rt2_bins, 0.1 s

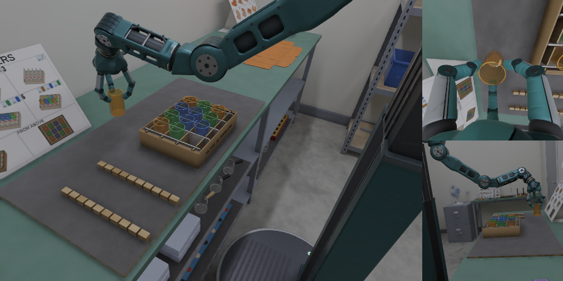R 678 63 143, 10 -5 -99, -86 50 -11, 43, tips 0 -31 152, 26 15 152, -25 14 152. Base. Camera 57 622 569, 34 -72 -61, -88 -47 5

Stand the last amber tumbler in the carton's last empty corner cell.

0 110 128 134 128 129 123 206 128 128 128 128 128 128 128 128 128 128 128 128
